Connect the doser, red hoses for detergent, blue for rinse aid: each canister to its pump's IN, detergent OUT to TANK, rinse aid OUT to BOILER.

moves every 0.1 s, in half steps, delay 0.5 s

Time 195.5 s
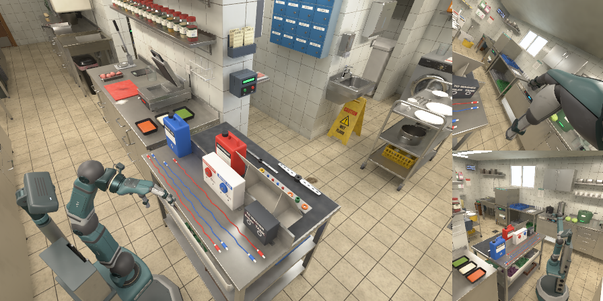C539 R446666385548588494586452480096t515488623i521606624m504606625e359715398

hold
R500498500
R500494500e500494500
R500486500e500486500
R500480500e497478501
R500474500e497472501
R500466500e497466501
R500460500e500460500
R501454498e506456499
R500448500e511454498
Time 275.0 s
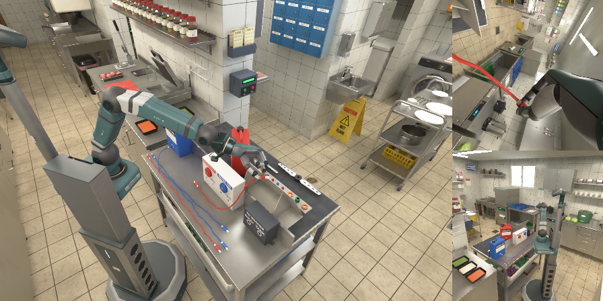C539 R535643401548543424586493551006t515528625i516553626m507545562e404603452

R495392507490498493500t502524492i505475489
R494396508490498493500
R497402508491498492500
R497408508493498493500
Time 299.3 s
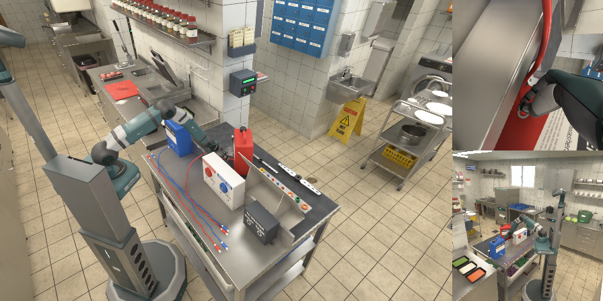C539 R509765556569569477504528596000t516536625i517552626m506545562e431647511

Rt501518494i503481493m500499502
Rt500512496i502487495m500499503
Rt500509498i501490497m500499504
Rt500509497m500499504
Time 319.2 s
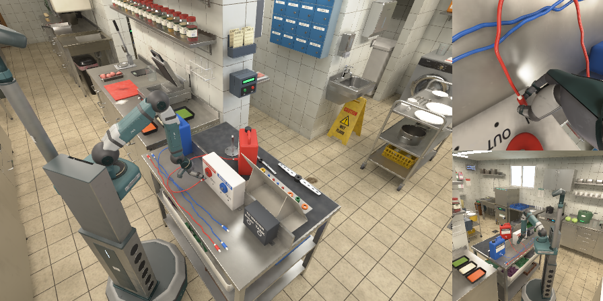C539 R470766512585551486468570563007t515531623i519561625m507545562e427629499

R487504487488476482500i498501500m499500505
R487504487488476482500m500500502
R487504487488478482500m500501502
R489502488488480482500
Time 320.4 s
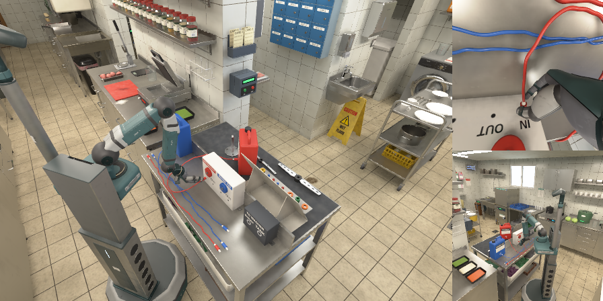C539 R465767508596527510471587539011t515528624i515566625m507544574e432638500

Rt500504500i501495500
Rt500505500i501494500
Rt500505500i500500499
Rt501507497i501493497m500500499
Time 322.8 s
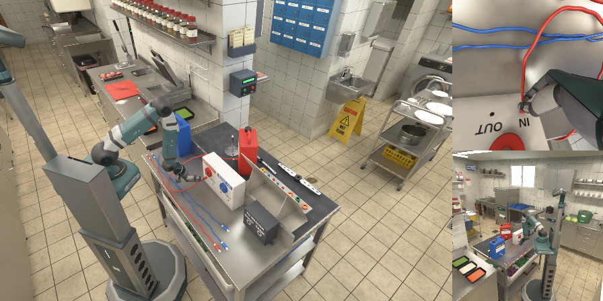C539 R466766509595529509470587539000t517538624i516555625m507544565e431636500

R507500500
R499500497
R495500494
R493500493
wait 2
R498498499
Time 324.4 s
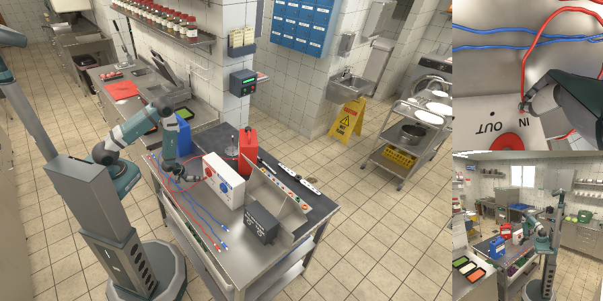C539 R466766509596528510471587540000t516538624i516555625m507545564e432637500

Rt500509496i501492496m500499503
Rt499492500i499508500m499499508
Rt499487500i499514500m500499505
Rt499485500i499515500m500500503
Rt499490500m500500502
Rt500496500i500504500
Rt500500501i500500501
R492496502500498500500t500501500i500499500m500500502
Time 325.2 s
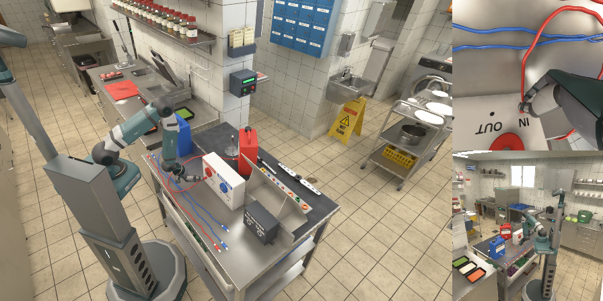C539 R466766509596528510471587540000t516537624i516556625m507544567e432637500

R481490504500496500500m500500502
R469480506500494500500m500500502
R461470507500492500500m500500502
R461460504500492500500
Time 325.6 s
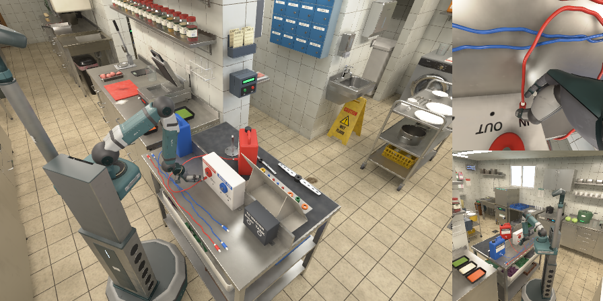C539 R466766509596527510471587540019t515523624i515571625m506543571e432637500

R464456502500494500500
R474464499500496500500
R487482498
hold
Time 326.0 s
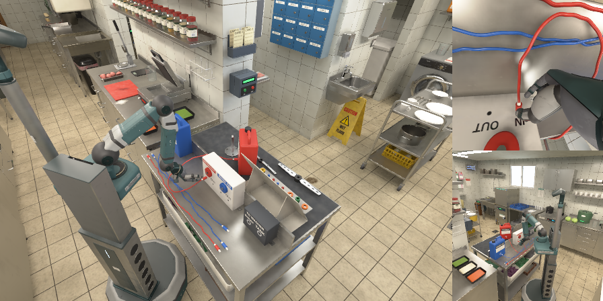C539 R462764510595527512470587539017t515524624i515570625m506543573e430635501

hold
hold
B492500500
B480500500
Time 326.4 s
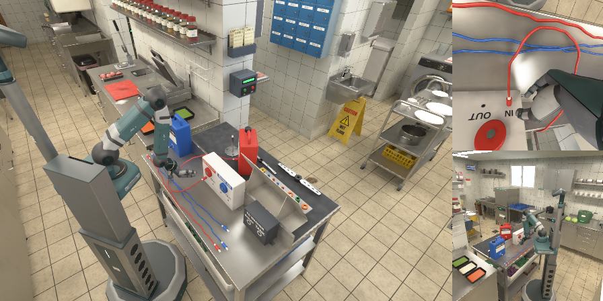C539 R455756510595528516468587537017t515524624i515570625m506543574e424627501

B465500500
B452500499
B443500499
B438500499
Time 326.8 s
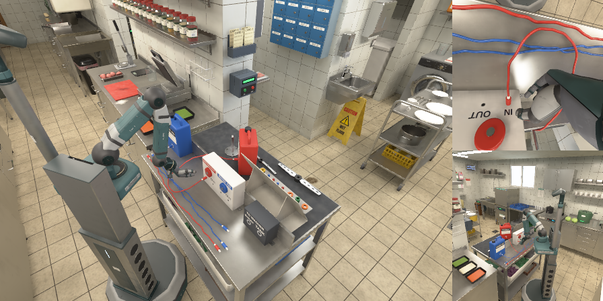C539 R455755510595528516468587537017t515524624i515570625m506543574e423626501

B437500500
B439500500
B446500500
B456500500
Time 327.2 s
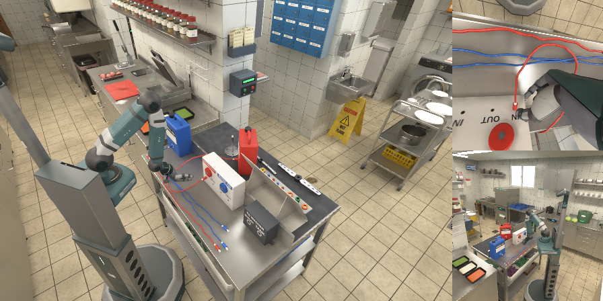C539 R450756499595528516468587537017t515524624i515570625m506543574e419627489

B469500500
B483500500
hold
hold
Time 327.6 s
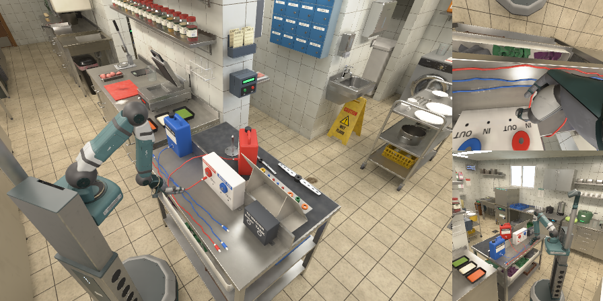C539 R441755474595527516468587537017t515524624i515570625m506543574e410627464

hold
hold
hold
R509502494506508502500
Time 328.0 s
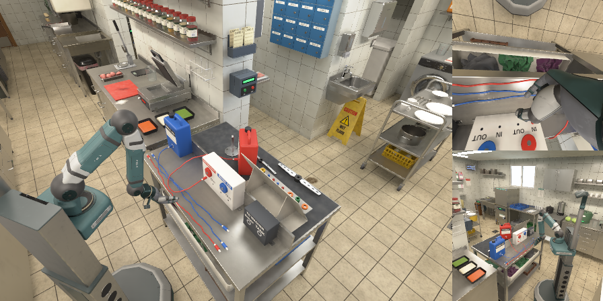C539 R436755460595527516468587538017t515524624i515570625m506543574e406627451

R520504489509518504500
R530504482515524506500
R534504479517528507500
R535504478517530507500
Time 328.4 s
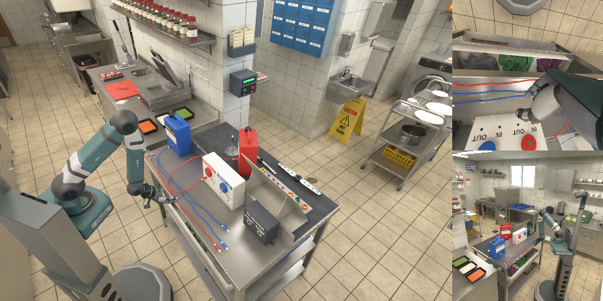C539 R437755461595527516468587537017t515524624i515570625m506543574e406627451

R536504476519532508500
R537504477520532506500
R536504476520532506500
R536504476518530505500
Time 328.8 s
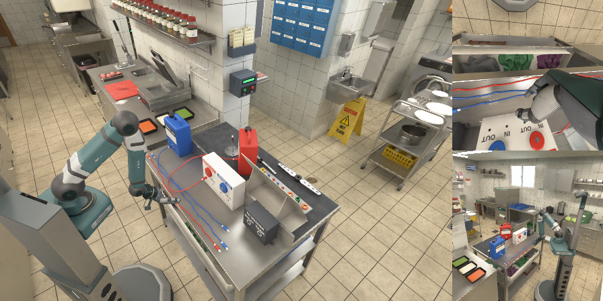C539 R440756458595529508471584546017t515524624i515570625m506543574e407627449

R539504476519530504500
R539504476521530505500
R537506474521532505500
R537504474521530505500
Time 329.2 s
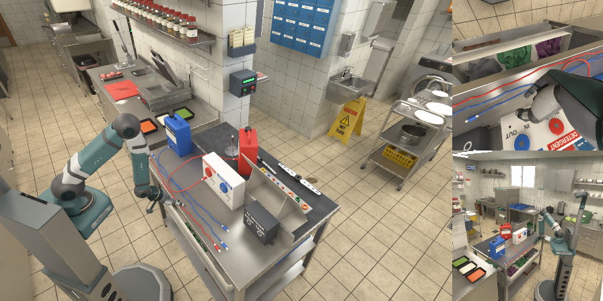C539 R448757453594534490479575563017t515524624i515570625m506543574e410627445

R539504476521530505500
R539504476522530503500
R540504474522530503500
R539504476520528502500
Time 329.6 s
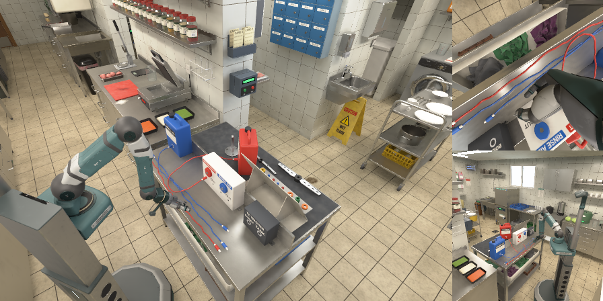C539 R455758448589539475492565576017t515524624i515570625m506543574e412628441

R540504474522528503500
R538504473522530503500
R538504473522530503500
R540504474523528501500
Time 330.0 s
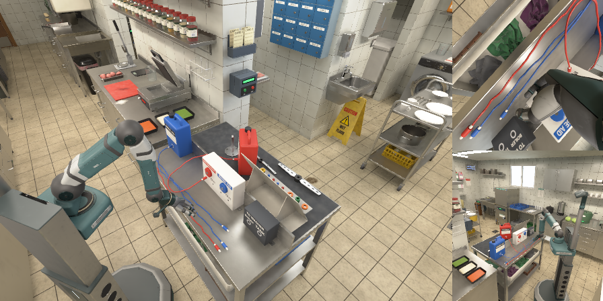C539 R463760442580547463509552585017t515524624i515570625m506543574e415629436

R540504474523528501500
R538504473522528500500
R539504471524528500500
R539504471524528500500
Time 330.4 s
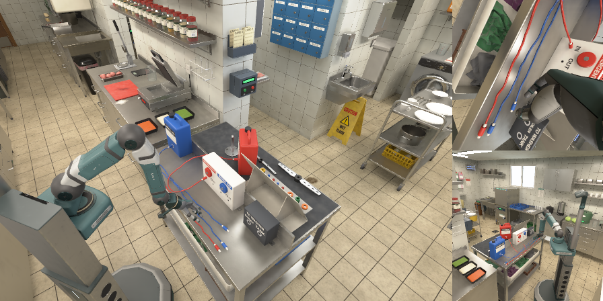C539 R471761436570555455526538588017t515524624i515570625m506543574e417631432

R541502472524528500500
R541502472523526499500
R538504473523526499500
R531504475520524499500
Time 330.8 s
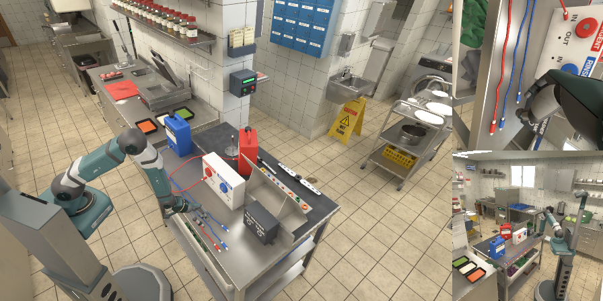C539 R478762430560563451544524586017t515524624i515570625m506543574e419633428

R529502479517520500500
R524502483514516500500
R519502484511514498500
R511502491507508497500
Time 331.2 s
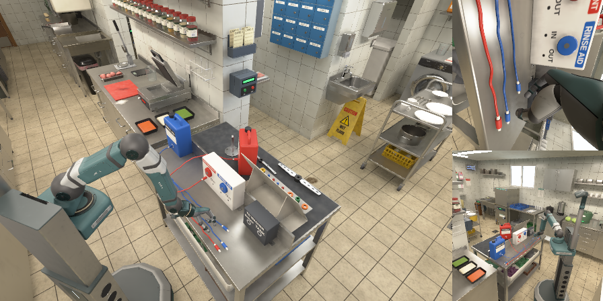C539 R486763425550572452561510578017t515524624i515570625m506543574e421635423

hold
R500500500500500500500
R500498500
hold
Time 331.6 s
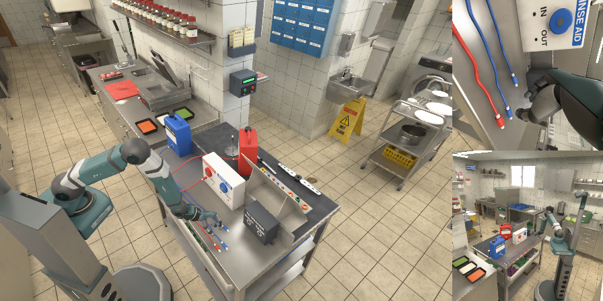C539 R492764420543578454573500569017t515524624i515570625m506543574e423637420

hold
hold
R498510489502504501500t500504500i500496500
R494520477502506501500
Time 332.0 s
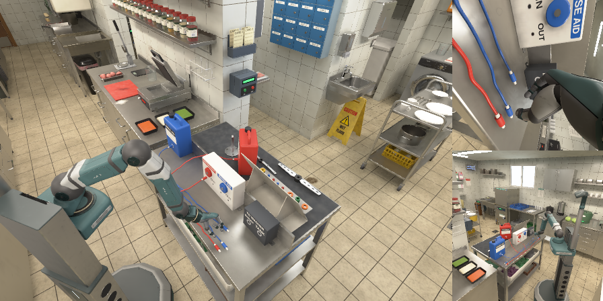C539 R494765419542579455575497566017t515524624i515570625m506543574e423638419

R492528466503508502500
R493532461503510502500
R495534465503510502500t501509498i501491498m500500498
R496534471501508503500t500503499i500497499m500501500
R500530478t501512497i501488497m500500498
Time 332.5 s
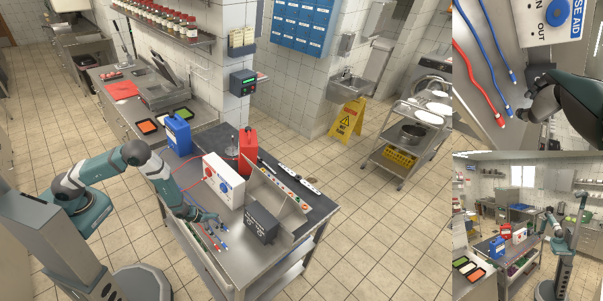C539 R493765418542579455575497566016t515525624i515569625m506543574e423638419

R500526486500502500500t500501500i500499500m500500501
R495518489500502500500t501508498i501492498m500500498
R491512492500502500500t499492502i499508502m500500501
R491512492t500490502i499509502
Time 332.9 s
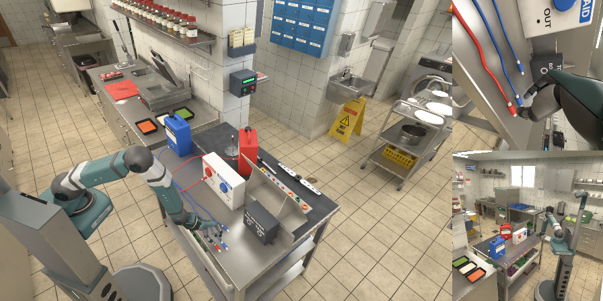C539 R492772411538581454580497560010t515529624i516565625m506543574e426643415

R491516492t499489503i499510503
Rt500496501i500504501
Ri500499500
hold
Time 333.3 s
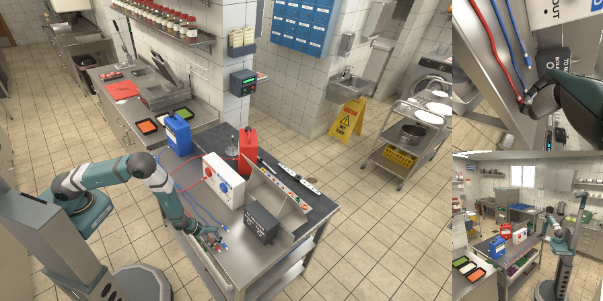C539 R492777408536581454581497558000t516537622i516558623m507543573e428648413

hold
Rt501504501i500494500
Rt501504500
Rt501505500i500494500
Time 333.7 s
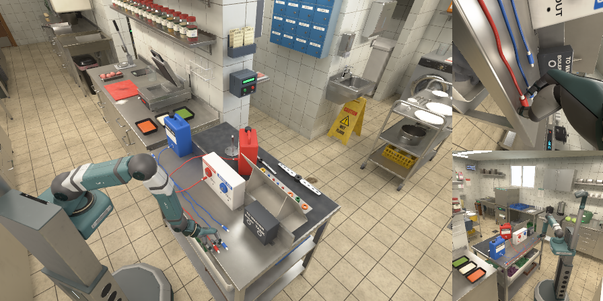C539 R490778406536581453582498558011t514529624i515567626m507543574e428649412

Rt502506500i501494500
Ri501493500
Rt502504499i501494498
Rt502512495i502486494m500500498
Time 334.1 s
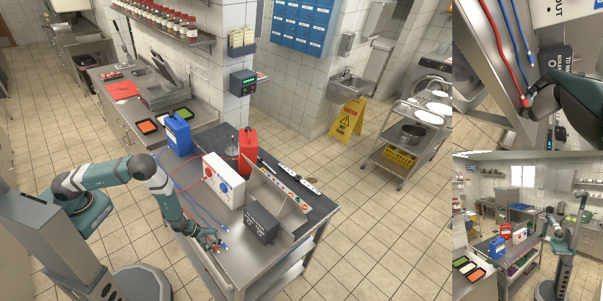C539 R490778406536581453582498558010t514529624i515565626m507543574e428649412

Rt503520492i504479491m500500497
Rt504523491i504479491
Rm500500497
Rm500500497
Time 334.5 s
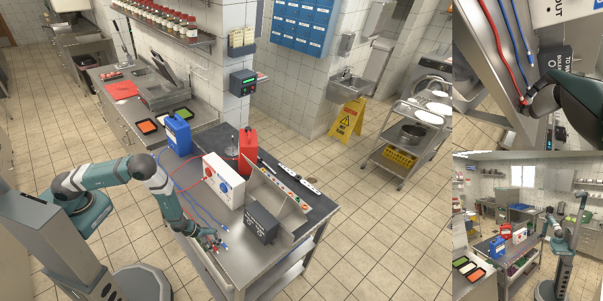C539 R490778406536581453582497558004t514533625i515561627m507543574e428649412

Rm500500497
Ri502479491m500500497
R499500502
R504480501496496502500m500500497
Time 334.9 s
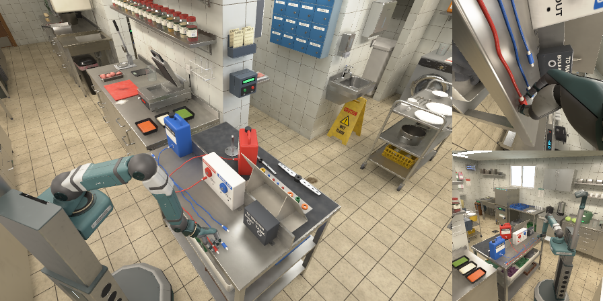C539 R491778406536581453582497558002t514534624i516558625m507544572e428649412

R511458498489492502500t503516495i503485495m500500497
R521458498481484504500t502510497i501491497m500500497
R528474495475478505500m500500497
R534486492472476505500m500501498
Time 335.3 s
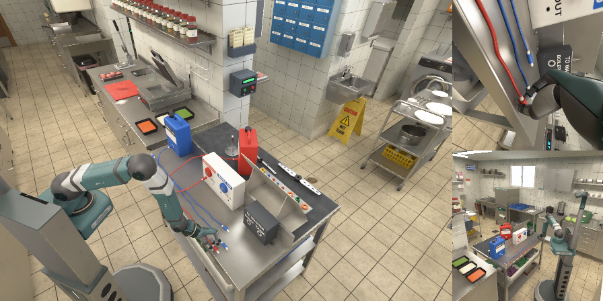C539 R490778406536581453582497558002t514534624i516559625m507544568e428649412

R537490492472476505500i502490497
R534492492472476505500
R532492493472476505500
R532492493472476505500
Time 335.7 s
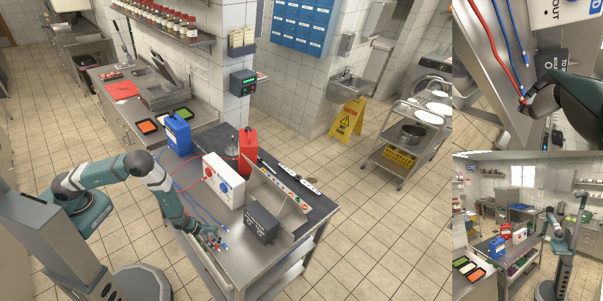C539 R493772406538578450578503563003t514534624i516559626m507544565e426644413

R532492495472474505500
R527494499473474504500
R523496501475474505500
R521498505475474505500
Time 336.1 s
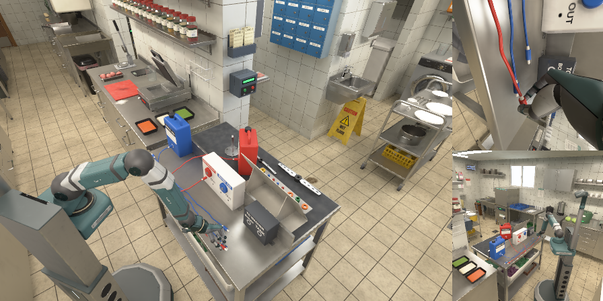C539 R500770404544568442565520573003t515534624i516560626m507545563e426644413

R521498505475472505500
R520498506475472505500
R520498506475472505500
R518500505475472505500
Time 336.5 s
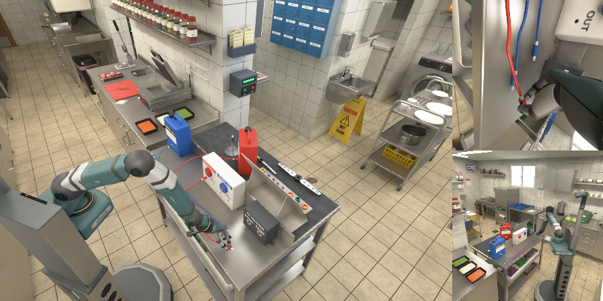C539 R507768403553558438550537578003t515534624i516560626m507545563e427645413

R520500506475472505500
R520498506475472505500
R521498505476472503500
R518498505476472503500
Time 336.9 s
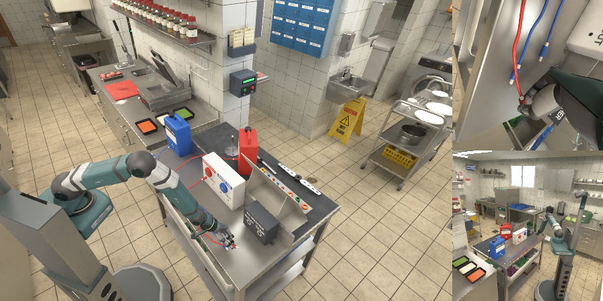C539 R512767403563549440533553578003t515534624i516560626m507545563e427647414

R520498506475472505500
R521498505475472505500
R521498505476472503500
R521498505476472503500t500509497i501489496
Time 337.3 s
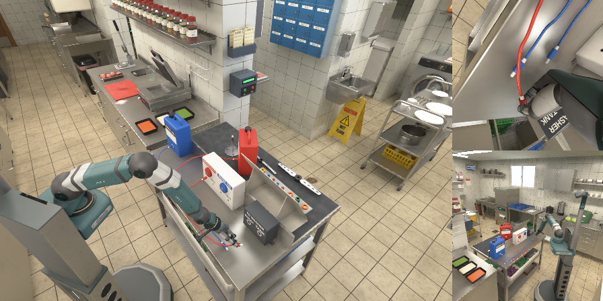C539 R516766405573541445516568572003t515534624i516560626m507545563e428649415

R519498504477472506500
R520498502477472506500
R520498502478474504500
R523500509483478503500
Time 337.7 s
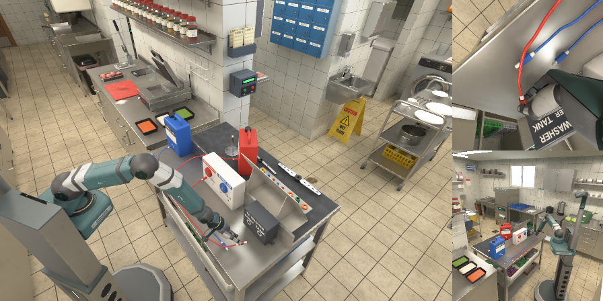C539 R521766406582534455500580560003t515534624i516560626m507545563e429651415

R529502515488482504500
R531504519493488503500
R529504518
R516504511500498500500
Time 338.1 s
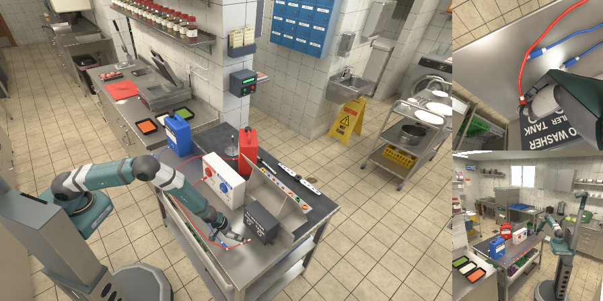C539 R526765408589530467486589544004t515533624i516559625m507545563e430653415

hold
hold
R499500502
hold
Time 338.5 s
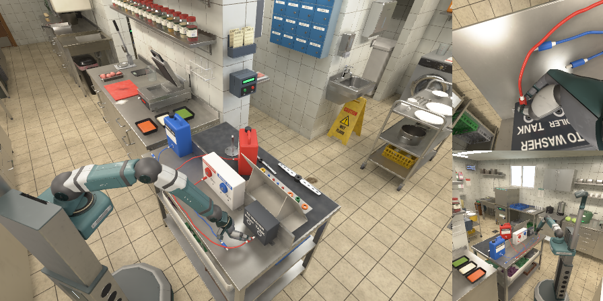C539 R531766410592530476479592533004t515533624i516559625m507545563e431657416

hold
hold
hold
R505500503496494502500
R511500505493490503500
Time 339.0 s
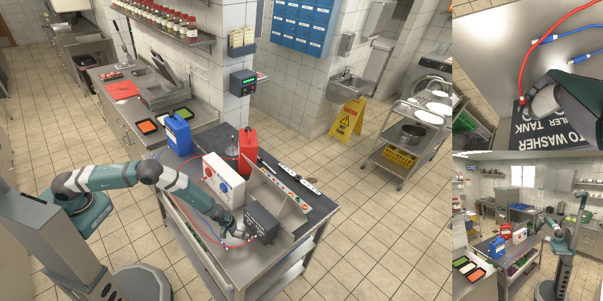C539 R534766412593530477479592533004t515533624i516559625m507545563e431659417

R513500506493490503500
R510498507493492503500
R505498503496494502500
hold
Rt499510497
hold
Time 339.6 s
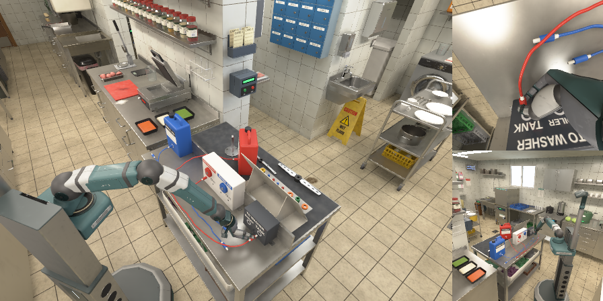C539 R535766413593530479477593530004t515533624i516559625m507545563e431660417

hold
hold
R504500505499500497500
R507500507501500496500
